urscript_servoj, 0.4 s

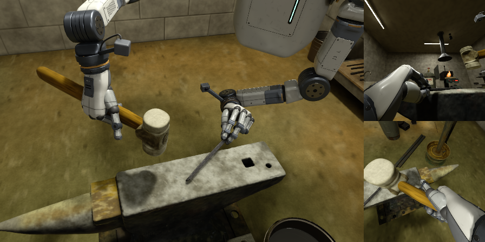R joints 71 46 -69 72 85 -77 31, 507 -209 87, -45 32 -83, 88 1 -47, 0, tips 64 97 78, 21 34 77, 5 31 63, -11 29 57, -27 32 62. L joints 6 2 -77 68 -98 -105 138, 366 12 12, 96 12 -24, -15 -50 -85, 0, tips 15 -40 124, 24 -52 125, 6 -53 125, -10 -43 56, -22 -41 51. Torso joints 455. Camera 850 93 539, -64 -29 -71, -47 88 6
servoj([1.2335, 0.8079, -1.1986, 1.2489, 1.4912, -1.3470, 0.5492]) # right
rq_move(255) # right
set_thumb([0.064, 0.097, 0.078]) # right
set_index([0.021, 0.034, 0.077]) # right
set_middle([0.005, 0.031, 0.063]) # right
set_ring([-0.011, 0.029, 0.057]) # right
set_little([-0.027, 0.032, 0.062]) # right
servoj([0.1039, 0.0279, -1.3373, 1.1859, -1.7080, -1.8279, 2.4133]) # left
rq_move(255) # left
set_thumb([0.015, -0.040, 0.124]) # left
set_index([0.024, -0.052, 0.125]) # left
set_middle([0.006, -0.053, 0.125]) # left
set_ring([-0.010, -0.043, 0.056]) # left
set_little([-0.022, -0.041, 0.051]) # left
set_torso([0.455])

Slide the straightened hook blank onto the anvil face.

servoj([1.2216, 0.8275, -1.1781, 1.2580, 1.5215, -1.3269, 0.5312]) # right
set_thumb([0.064, 0.096, 0.079]) # right
set_index([0.022, 0.031, 0.066]) # right
set_middle([0.006, 0.033, 0.057]) # right
set_ring([-0.012, 0.032, 0.050]) # right
set_little([-0.027, 0.034, 0.059]) # right
servoj([0.0660, 0.0175, -1.2791, 1.3404, -1.5933, -1.7861, 2.5122]) # left
rq_move(254) # left
set_thumb([0.016, -0.057, 0.117]) # left
set_index([0.022, -0.043, 0.122]) # left
set_middle([0.006, -0.045, 0.121]) # left
set_ring([-0.010, -0.043, 0.055]) # left
set_little([-0.021, -0.041, 0.051]) # left
